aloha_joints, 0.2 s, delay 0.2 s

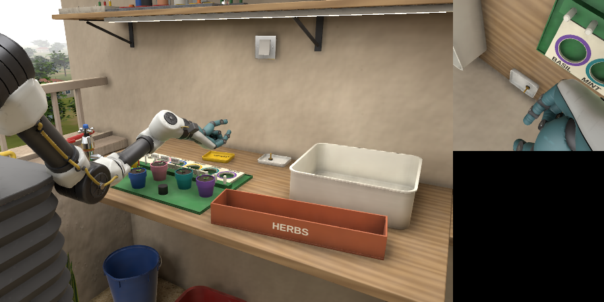R joints 31 -8 70 -52 -42 -142, 690 -271 178, 89 -35 28, 20 -25 -95, 11, tips 15 28 125, 15 65 125, 7 43 74, -10 40 66, -22 39 60. Torso joints 402. Base. Camera -349 -776 479, 85 41 -31, 43 -90 -1
[0.533, -0.141, 1.220, -0.908, -0.740, -2.474, 0.11, 0.015, 0.028, 0.125, 0.015, 0.065, 0.125, 0.007, 0.043, 0.074, -0.010, 0.040, 0.066, -0.022, 0.039, 0.060, 0.402, 0.000, 0.000, 0.000]

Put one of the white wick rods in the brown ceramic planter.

[0.644, -0.155, 1.165, -0.741, -0.953, -2.382, 0.12, 0.015, 0.028, 0.125, 0.015, 0.066, 0.126, 0.007, 0.043, 0.074, -0.010, 0.040, 0.066, -0.021, 0.039, 0.060, 0.402, 0.000, 0.000, 0.000]
